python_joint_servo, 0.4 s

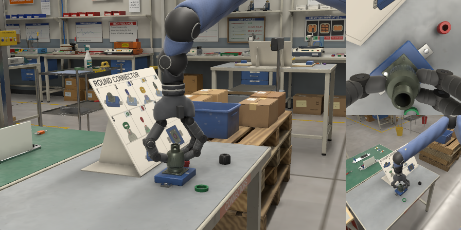R joints 118 13 -121 106 -61 20 -53, 703 35 904, -1 -2 -100, -59 -81 2, 38, tips 0 -34 158, 15 27 160, -15 27 160. Torso joints 596. Camera 80 1022 1246, 53 -83 -19, -84 -54 -2
arm.servo_j([2.065, 0.221, -2.106, 1.856, -1.064, 0.353, -0.927])
arm.gripper.move(0.038)
arm.move_thumb(0.000, -0.034, 0.158)
arm.move_index(0.015, 0.027, 0.160)
arm.move_middle(-0.015, 0.027, 0.160)
torso.move(0.596)

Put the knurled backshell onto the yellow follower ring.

arm.servo_j([2.000, 0.250, -2.020, 1.834, -1.152, 0.339, -0.164])
arm.gripper.move(0.023)
arm.move_thumb(0.000, -0.024, 0.155)
arm.move_index(0.015, 0.018, 0.156)
arm.move_middle(-0.015, 0.019, 0.156)
